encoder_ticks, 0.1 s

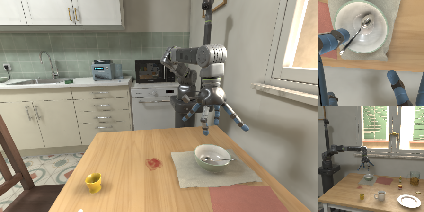R joints 41 63 72 62 124 -83 60, 644 -82 156, 7 6 -100, -72 70 -1, 88, tips 0 -52 147, 112 0 131, 0 52 147, -112 0 131. Camera 1134 -324 401, -95 9 -30, 10 99 -2
2514,2769,2864,2751,3463,1103,2728,88,0,-52,147,112,0,131,0,52,147,-112,0,131

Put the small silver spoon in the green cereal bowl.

2606,2693,2905,2883,3493,1078,2766,89,0,-53,147,116,0,128,0,53,147,-115,0,128
